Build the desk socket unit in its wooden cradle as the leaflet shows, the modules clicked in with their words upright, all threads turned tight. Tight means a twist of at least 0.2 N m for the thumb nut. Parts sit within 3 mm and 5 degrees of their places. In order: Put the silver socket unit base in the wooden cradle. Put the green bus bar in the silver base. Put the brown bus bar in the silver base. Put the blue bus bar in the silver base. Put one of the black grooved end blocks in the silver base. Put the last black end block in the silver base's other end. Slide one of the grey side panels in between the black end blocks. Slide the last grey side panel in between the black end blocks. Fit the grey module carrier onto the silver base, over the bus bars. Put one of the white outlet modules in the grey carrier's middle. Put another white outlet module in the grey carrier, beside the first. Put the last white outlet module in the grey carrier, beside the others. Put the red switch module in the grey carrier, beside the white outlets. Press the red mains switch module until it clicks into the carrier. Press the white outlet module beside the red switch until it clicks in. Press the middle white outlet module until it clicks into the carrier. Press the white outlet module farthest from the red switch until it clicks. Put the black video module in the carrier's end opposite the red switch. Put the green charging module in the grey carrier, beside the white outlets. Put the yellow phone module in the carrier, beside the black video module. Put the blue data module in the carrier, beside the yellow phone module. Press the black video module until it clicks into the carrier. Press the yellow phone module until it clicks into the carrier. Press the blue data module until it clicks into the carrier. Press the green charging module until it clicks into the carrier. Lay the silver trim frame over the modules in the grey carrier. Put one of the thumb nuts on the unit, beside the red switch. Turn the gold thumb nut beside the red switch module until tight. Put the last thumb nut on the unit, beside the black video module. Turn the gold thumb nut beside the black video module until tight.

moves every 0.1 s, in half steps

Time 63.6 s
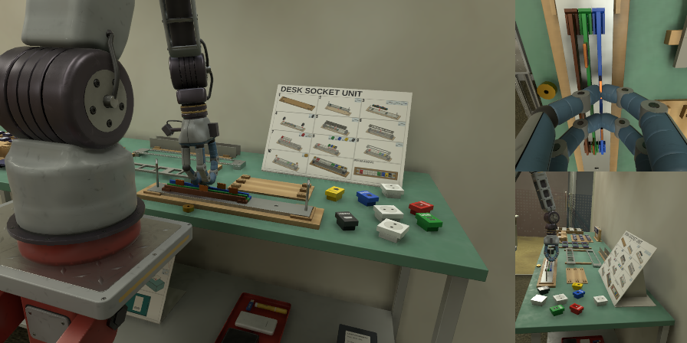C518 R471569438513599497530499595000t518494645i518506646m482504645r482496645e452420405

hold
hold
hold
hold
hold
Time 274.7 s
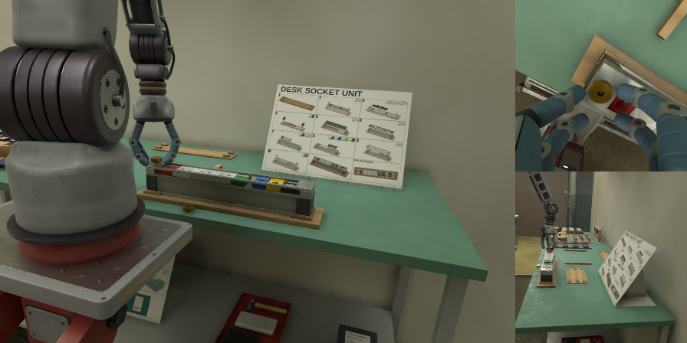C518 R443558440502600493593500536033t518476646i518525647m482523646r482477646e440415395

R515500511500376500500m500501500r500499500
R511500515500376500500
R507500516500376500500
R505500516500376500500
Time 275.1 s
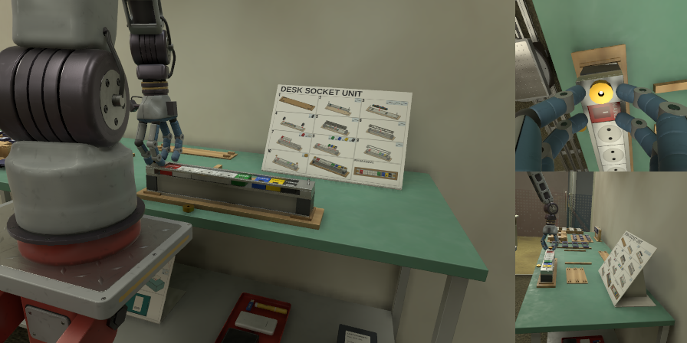C518 R445558443506600497533501595033t518476646i518525647m482524646r482476646e440415395

R501500518500376500500
R497500518500376500500
R493500516500376500500
R491500515500378500500
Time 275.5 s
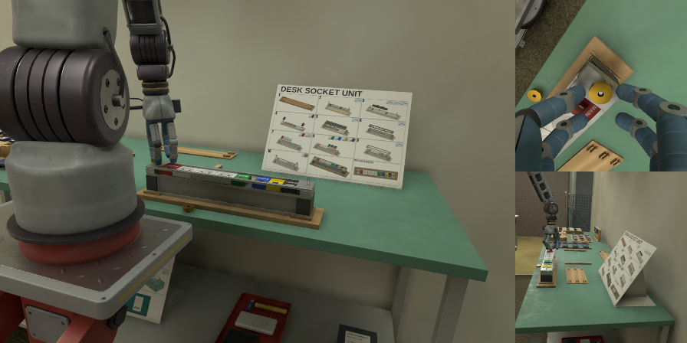C518 R445558447506600503449501586033t518476646i518525647m482524646r482476646e440415395

R489500511500380500500
R486500509500384500500
R484500505500386500500
R484500503500386500500
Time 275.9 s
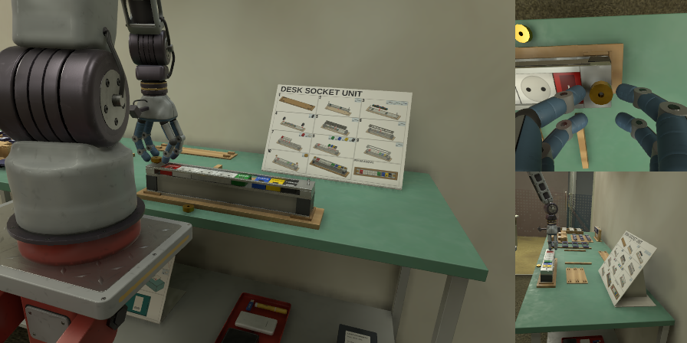C518 R442558449502600506402500522033t518476646i518525647m482524646r482476646e440415395

R484500501500386500500
R484500497500386500500
R486500493500386502500
R487500491500396502500
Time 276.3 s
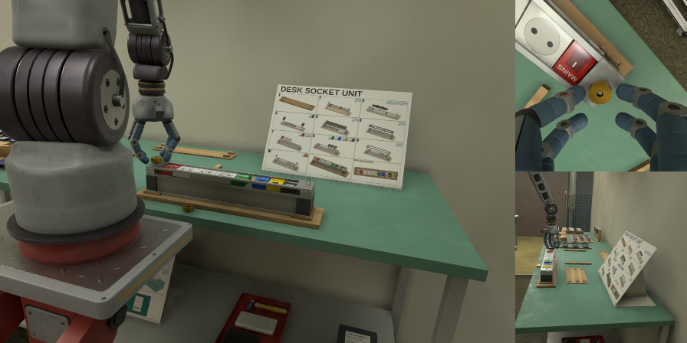C518 R439558448496600506416500446033t518476646i518525647m482524646r482476646e440415395

R491500490500412500500
R494500492500440500500
R498500496500470500500
hold
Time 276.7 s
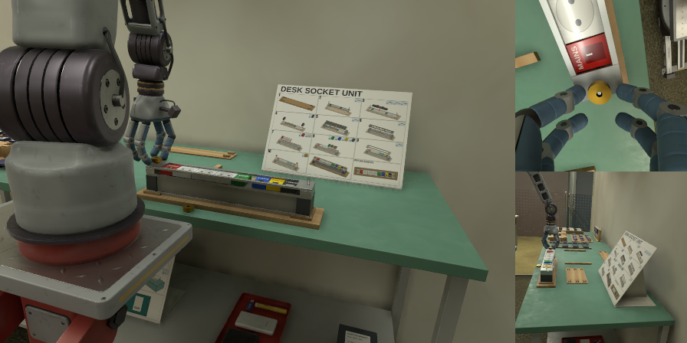C518 R438558446494600503447499415033t518476646i518525647m482524646r482476646e440415395

hold
hold
hold
R500500502
hold
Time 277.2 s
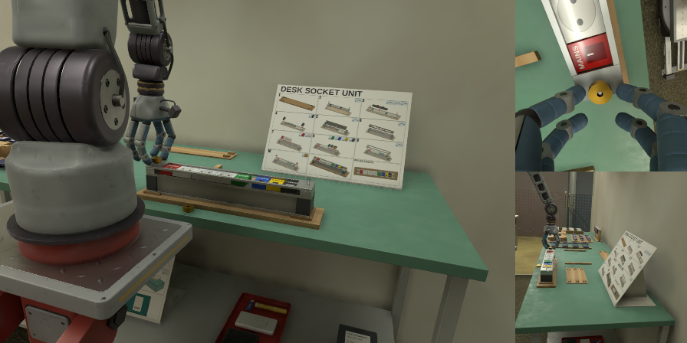C518 R438558447494600503448499415033t518476646i518525647m482524646r482476646e440415395

hold
Ri500499500
R500502500t500503500i500496500m500497500r500503500
R500502502500502500500t500504500i500495500m500496500r500505500
R500500502500504500500t500504500i500495500m500496500
R500500502500508500500t500504500i500495500m500496500r500505500
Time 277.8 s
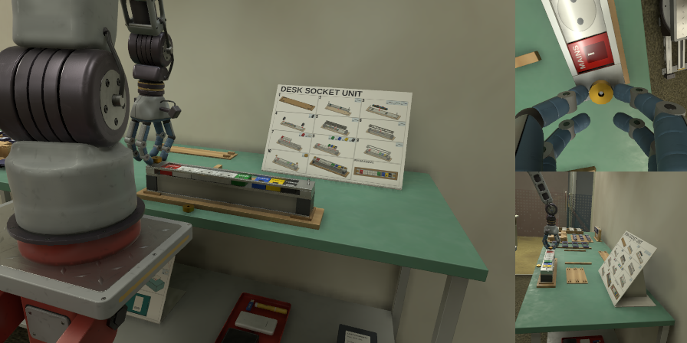C518 R438558447494600503447499415025t518479646i518520647m482521646r482480646e440415395

R502500504500526500500t500504500i500495500m500496500r500505500
R504500506500550500500t500504500i500499499m500496500
R508500508500578500500t501500500i500497499m500499500r500501500
R513500509500600500500t500506498i500488496m500492497r500508497
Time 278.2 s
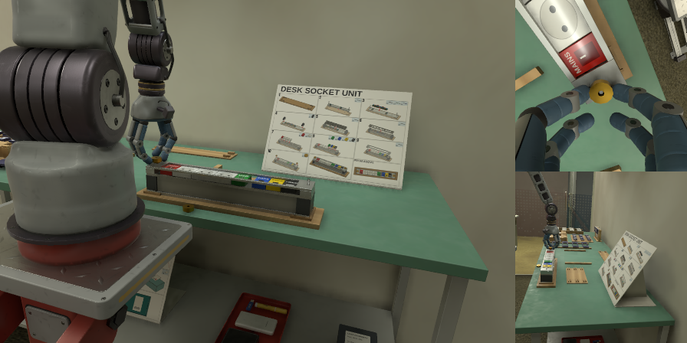C518 R438558448495600505423500437022t518482647i518520647m482517646r482484646e440415395

R514500507500610500500t500512495i500479492m500483493r500517493
R514500505500612500500t500517492i500473488m500478490r500522489
R516500501500614500500m500484493r500516492
R516500497500614500500t500518492i500474488m500488494r500512494
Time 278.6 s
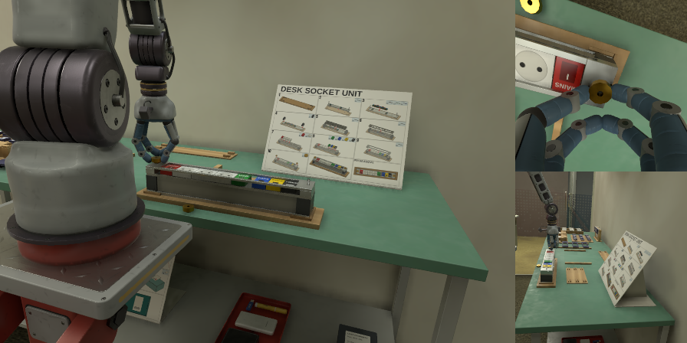C518 R442558449500600507400500509019t518482646i518517646m482506642r482495642e440415395

R516500495500614500500t500518493
R514500491500614500500
R511500489500616500500
R509498485500620500500
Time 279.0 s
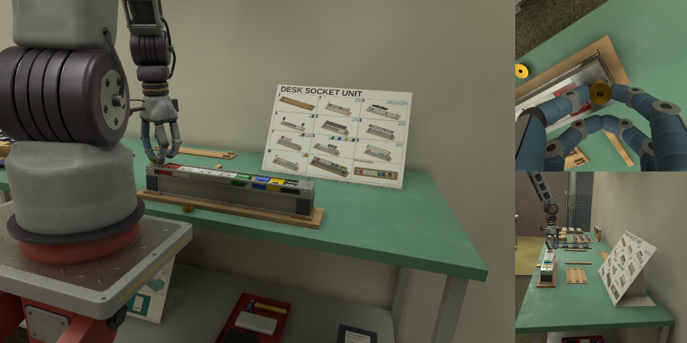C518 R445558447505600505436500577019t518482646i518517646m482506642r482495642e440415395

R507500484498624500500
R503500482498624500500
R499500482500626500500
R495498482500626500500
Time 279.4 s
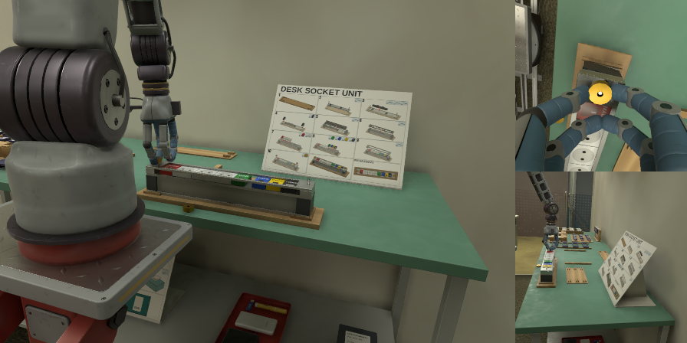C518 R446558444507600499506501600019t518482646i518517646m482506642r482495642e440415395

R491500484500626500500
R487500487500624500500
R483500489500624500500
R482500493500626500500
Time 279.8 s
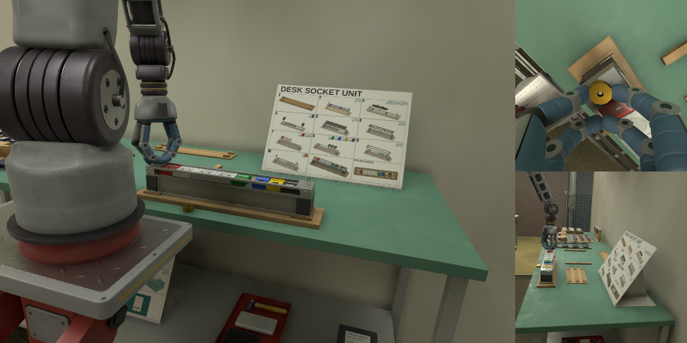C518 R444558441504600494580500560019t518483646i518517646m482506642r482495642e440415395

R482500497500626500500
R482500501500626500500
R482500505502624500500
R482498509502624500500
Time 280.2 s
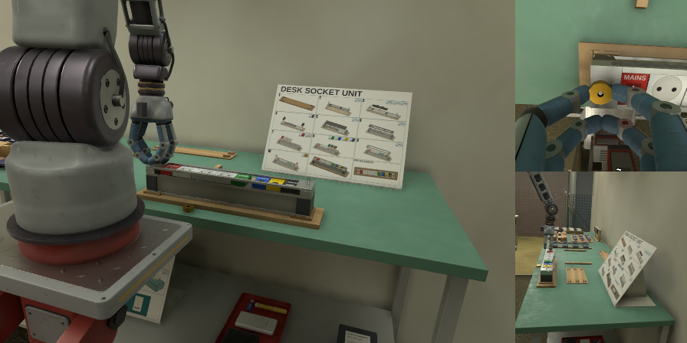C518 R440558440498600493594500467018t518483646i518517646m482506642r482495642e440415395

R485498513500624500500
R487500515500626500500
R491500517500620500500
R495498514502602500500
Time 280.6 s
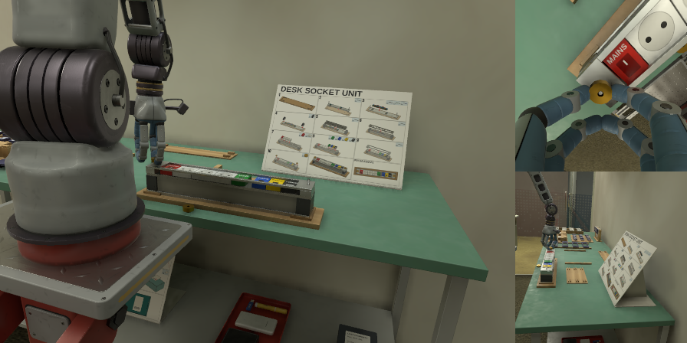C518 R437558443494600497537499407018t518483646i518517647m482506642r482495642e440415396

R499500512500576500500
R500500506500542500500
hold
R500498500
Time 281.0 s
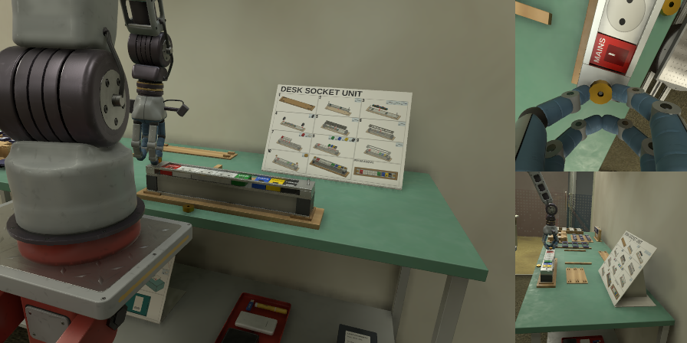C518 R437558444493600499502499400018t518483646i518517647m482506642r482495642e440415396

hold
Rt500516493i500477490m500489495r500511495
Rt500508497i500489496m500495498r500505498
R500498500500496500500t500499500i500500501m500500501r500501500
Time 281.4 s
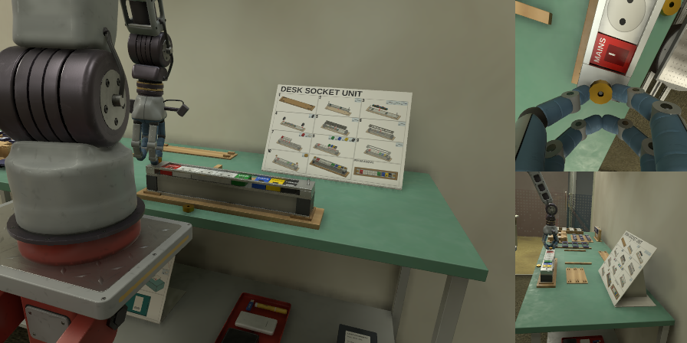C518 R437558445493600499502499400019t518482646i518518647m482506642r482495642e440415395

R500498496500480500500i500501500m500501500r500499500
R500500494500456500500t500499500
R503500490500426500500i500500499m500501499r500499499
R505500486500400500500t500498500i500501500m500502500r500498500
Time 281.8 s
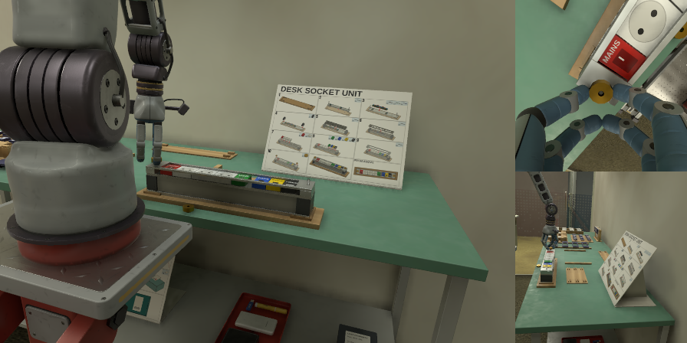C518 R437558443493600497538500408023t518481647i518520647m482508642r482493642e440415395

R509500485500384500500t500494500i500505499m500507501r500493501
R511500487500380500500t500493500i500506499m500512503r500487503
R516500491500378500500t500495500m500512503r500487503
R516500493500378500500t500499500i500502500m500510503r500489503
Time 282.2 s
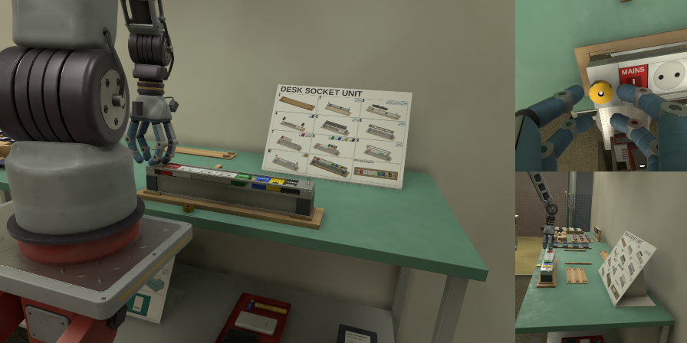C518 R440558440498600493594500467036t518474647i518525646m482519645r482481645e440415395

R518502497500378500500t500501500
R518500499500380500500t500502500m500504501r500496501
R516500503500380500500
R514500507500380500500i500499500
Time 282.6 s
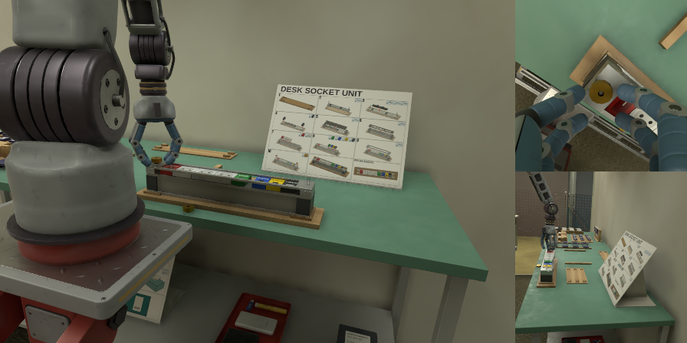C518 R443558441503600494587500548034t518476647i518525646m482524646r482476646e440415395

R513500511500378500500
R513500513500378500500
R509500516500378500500
R505500518500380500500
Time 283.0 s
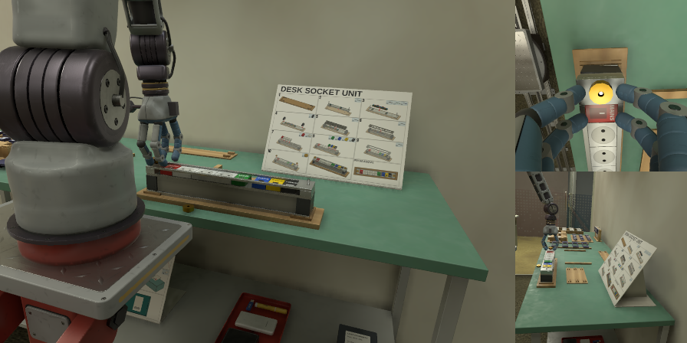C518 R446558444507600498521500598033t518476647i518524646m482524646r482476646e440415395

R499500518500380500500
R497500516500380500500
R493500516500380500500
R491500515500382500500
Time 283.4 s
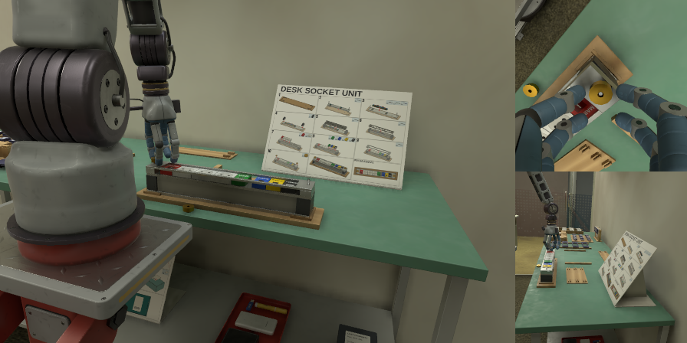C518 R445558447505600504442500582033t518476647i518524646m482524646r482476646e440415395

R489500513500384500500
R486500509500384500500
R484500507500384500500
R484500503500384500500
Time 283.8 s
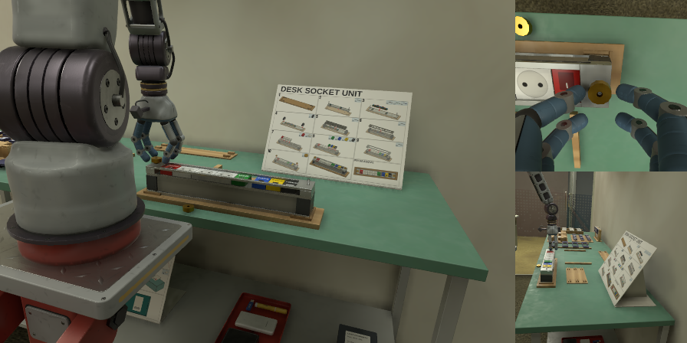C518 R442558449502600506403500525033t518476647i518524646m482524646r482476646e440415395

R484500499500384500500
R484500495500384500500
R486500495500390500500
R490500493500406500500
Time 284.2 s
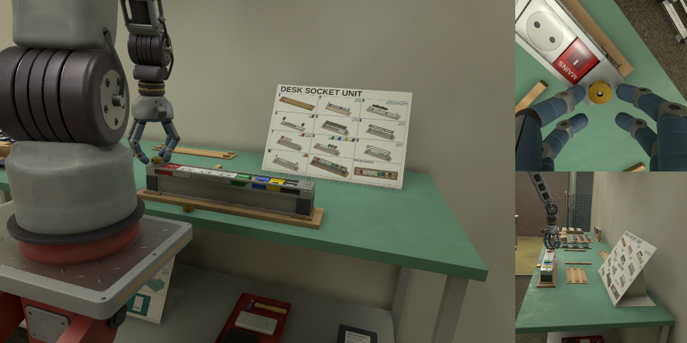C518 R439558448496600505419500441033t518476647i518524646m482524646r482476646e440415395

R494500494500430500500
R496500496500462500500
hold
hold
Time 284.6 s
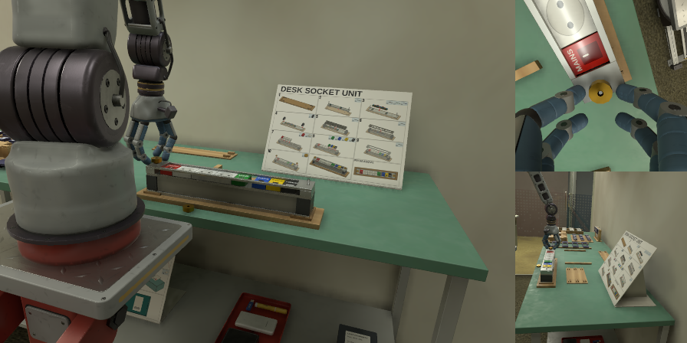C518 R438558448495600504435500424033t518476647i518524646m482524646r482476646e440415395

hold
Rt500503500i500498500m500498500r500502500
R500500500500502500500t500505500i500496500m500496500r500504500
R500500500500504500500t500505500i500496500m500495500
R500500500500508500500t500505500i500496500m500496500r500504500
R502498502500526500500t500505500i500496500m500496500r500504500
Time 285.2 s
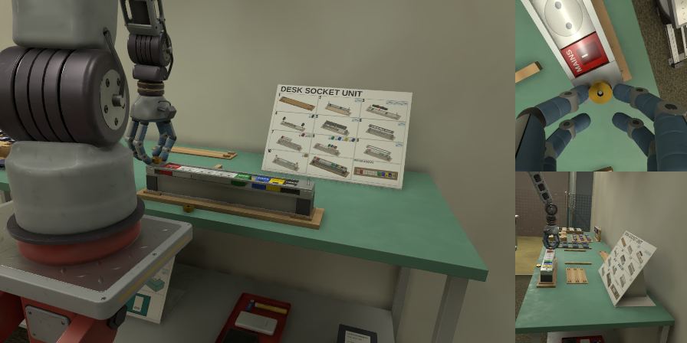C518 R438558448495600504433500426024t518481647i518520646m482520646r482480646e440415395

R506500506500548500500t500500499i500496500m500496500r500504500
R510500505500578500500t500500499i500496500m500496500r500504500
R512500505500600500500t500508497i500492497m500493497r500507497
R514500505500614500500t500515495i500483493m500485494r500515494
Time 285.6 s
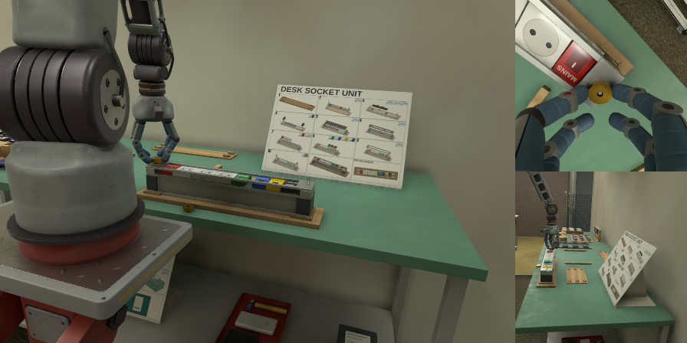C518 R440558449498600506406500466023t518480647i518519647m482515646r482485646e440415395

R516500503500616500500t500521492i500476489m500479490r500521490
R516500497500616500500m500484492r500516492
R516500495500616500500i500477490r500511495
R514500491500616500500m500489495
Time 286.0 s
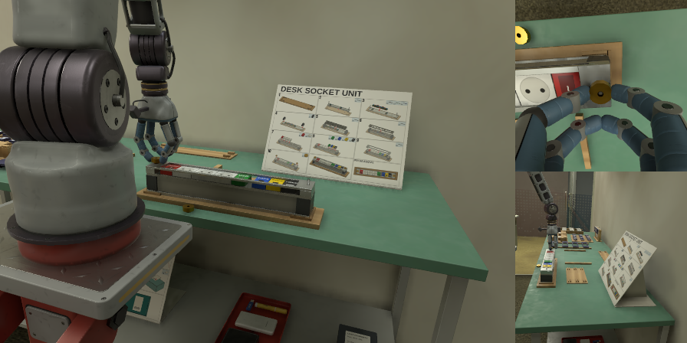C518 R443558449503600506410500544019t518483646i518517646m482506642r482494642e440415395

R511500489500616500500
R509500485500618500500
R507500484500620500500
R503500484500622500500
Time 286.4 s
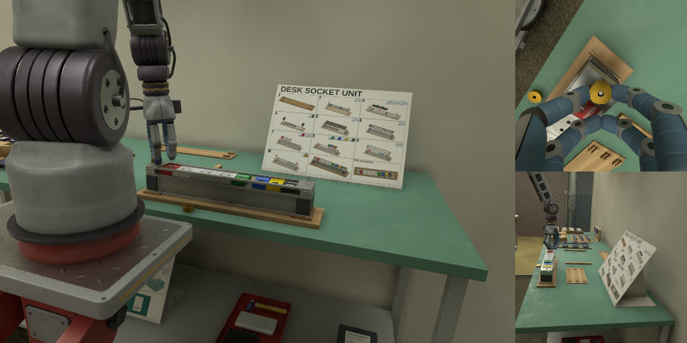C518 R446558446507600502470500595019t518483646i518517646m482505642r482494642e440415395

R499500482500622500500
R495500484500622500500
R491500484500622500500
R489500487500622500500
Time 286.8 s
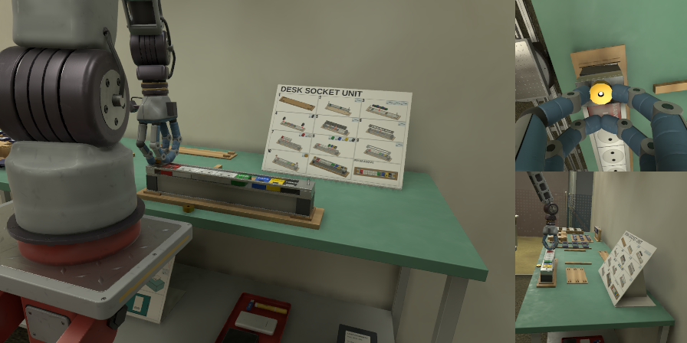C518 R445558442506600496552500586018t517483646i518517646m482505642r482494642e440415395

R487500489500622500500
R483500491500622500500
R482500495500622500500
R482500499500622500500
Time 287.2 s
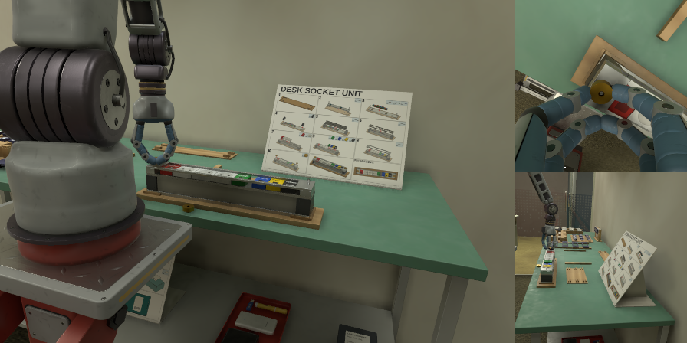C518 R442558440501600493598500518018t517484646i518518646m482505642r482494642e440415395

R482500503500622500500t501517493i499475489
R484500505500622500500
R484500509500620500500
R487500513500620500500
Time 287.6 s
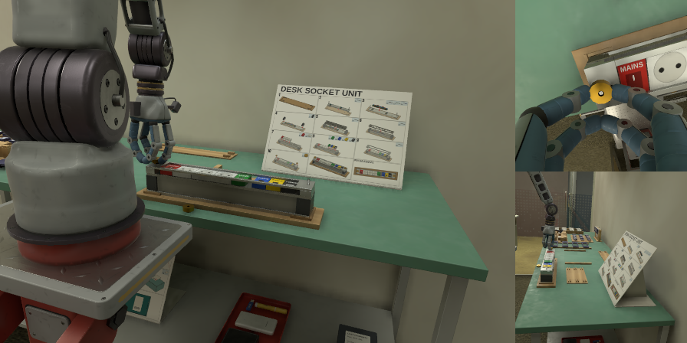C518 R438558441496600494578500438019t518483646i518518646m482505642r482494642e440415395

R491500515500620500500t501513495i499482493m500496498r500504498
R495500514500610500500t500514494i499480492m500494497r500506497
R497500512500592500500t500516494i499478491m500491496r500509496
R498500508500560500500t500515494i499480492m500493497r500507497
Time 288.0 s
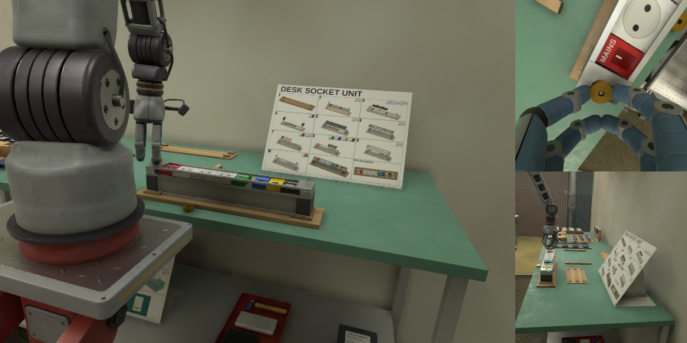C518 R437558444493600498515499401019t518483647i518518646m482506642r482494642e440415396

R500500504500528500500t501509497i499487495m500501500r500500501
R500500500t501508497i499489496m500502501r500498501
Ri499489496
Ri499488496
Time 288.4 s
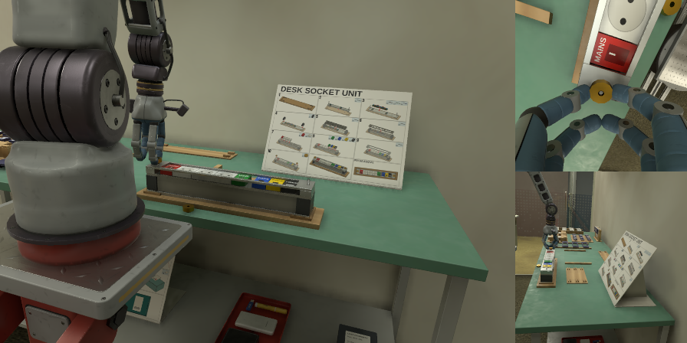C518 R437558445493600499502500400020t519483647i518518646m482508643r482492643e440415395

Rt500506498i499492497
Rt500502500i500498500
R500500498500492500500t500499500i500501500
R500500494500472500500m500501500
R502500492500446500500i500501500r500499500
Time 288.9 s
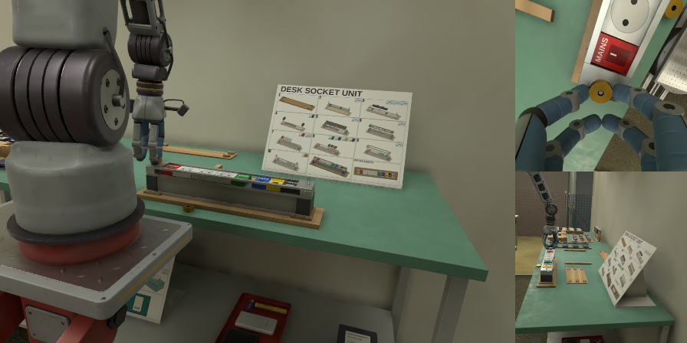C518 R437558444493600499510500401023t519481647i518520646m482508643r482492643e440415395

R503500488500414500500t500500499i500501500m500502500r500498500
R507500486500392500500t500497499i500503499m500504500r500496500
R511500485500380500500t500494500i500507500m500511502r500489502
R513500489500380500500t500495500i500506500m500512503r500488503
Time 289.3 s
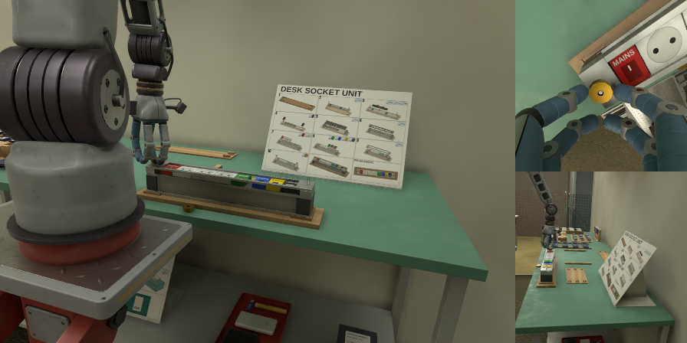C518 R438558441495600495571500430029t519478647i518522646m482512643r482488643e440415395

R516500491500380500500i500503501m500511503r500489503
R516500495500378500500i500500501m500507502r500493502
R518500499500378500500i500499500r500496501
R516500503500378500500m500502500
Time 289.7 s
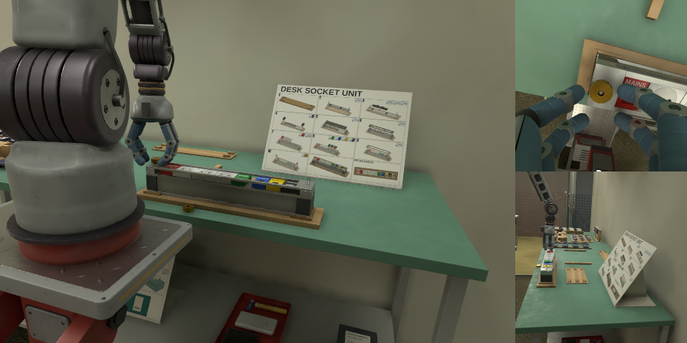C518 R441558440500600493600500496035t519475647i518526647m482523646r482478646e440415395

R516500505500380500500t500501500
R515500509500380500500m500501500r500499500
R513500511500380500500
R511500513500378500500
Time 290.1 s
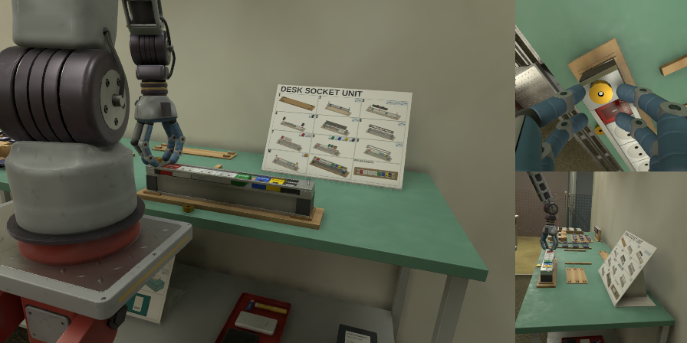C518 R445558442505600495562500579033t519476647i518525646m482524646r482476647e440415395

R507500516500378500500
R503500518500380500500
R499500518500380500500
R495500516500380500500
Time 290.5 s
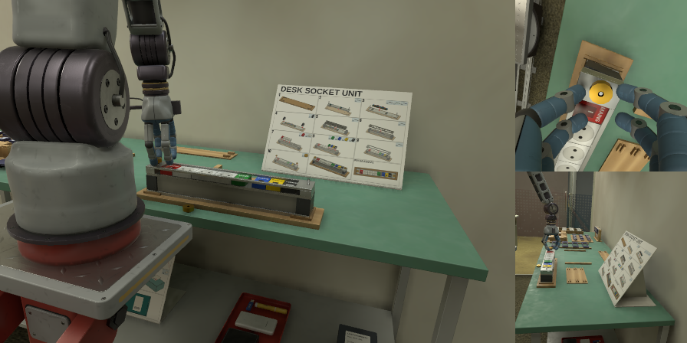C518 R446558445507600501482500598033t519476647i518525646m482524646r482476647e440415395

R493500516500380500500
R491500513500382500500
R489500511500384500500
R484500507500386500500
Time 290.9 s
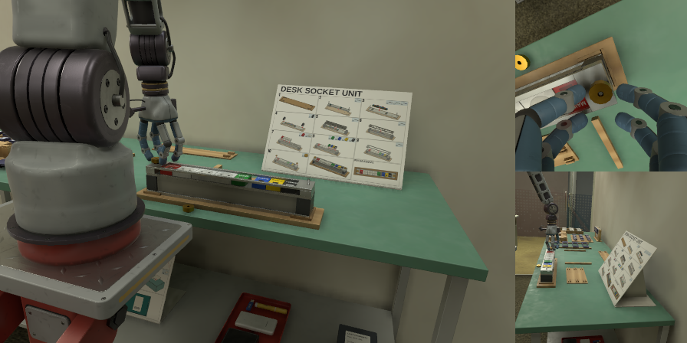C518 R444558448504600505416500554033t519476647i518525646m482524646r482476647e440415395

R484500505500384500500
R484500503500384500500
R484500499500384500500
R484500495500386500500
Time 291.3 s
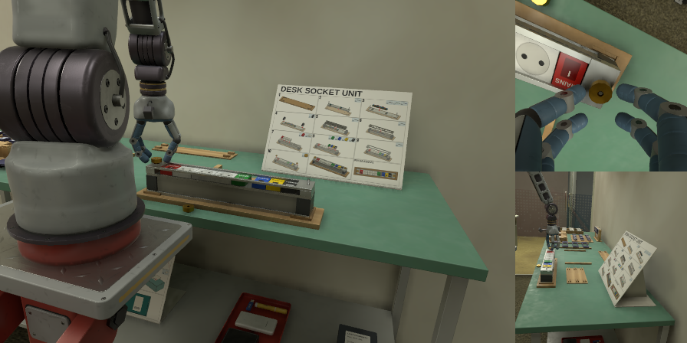C518 R440558449498600506403500477033t519476647i518525646m482524646r482476647e440415395

R486500493500396500500
R490500493500412500500
R494500494500442500500
hold
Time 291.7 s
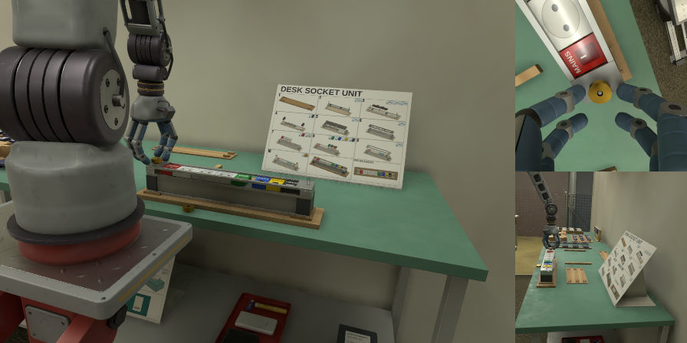C518 R438558448495600505431500428033t519476647i518525646m482524646r482476647e440415395

hold
hold
Rt500502500i500498500m500498500r500502500
R502500502500502500500t500505500i500494500m500495500r500505500
R502500502500504500500
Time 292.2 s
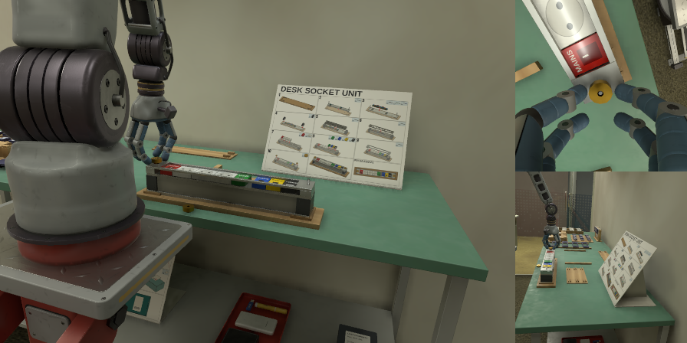C518 R438558448495600504434500425027t519479647i518522646m482521647r482478647e440415395

R502500502500506500500t500505500m500495500r500505500
R500500502500516500500t500505500i500495500m500495500r500505500
R502500504500532500500t500501500i500498500m500499500r500501500
R506500504500554500500t500506497i500489496m500491496r500509496
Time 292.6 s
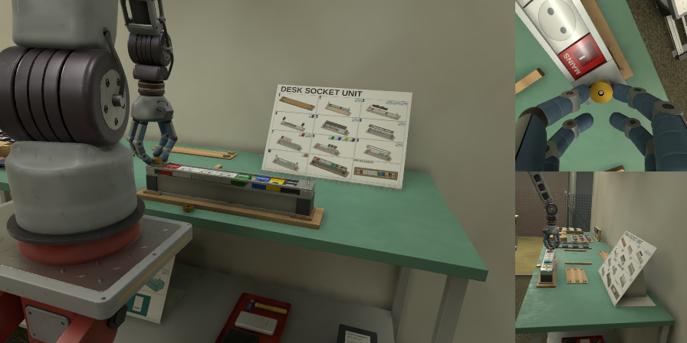C518 R439558448496600505423500436022t519481647i518519647m482517646r482483647e440415395

R508500506500572500500t500513494i500481492m500483492r500517492
R510500505500582500500t500517493i500476489m500478490r500522490
R512500503500584500500t500516493m500485493r500515493
R512500501500584500500t500518493i500476490m500489495r500512495
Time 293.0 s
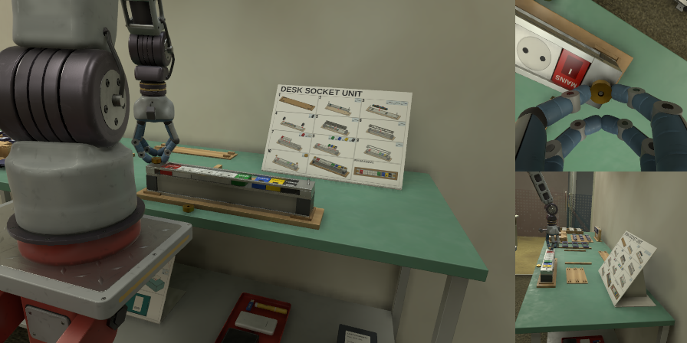C518 R441558449499600506402500480019t519483646i518517646m482506641r482494641e440415395

R512500499500582500500t500517493
R512500499500582500500
R512500497500584500500
R510500495500584500500
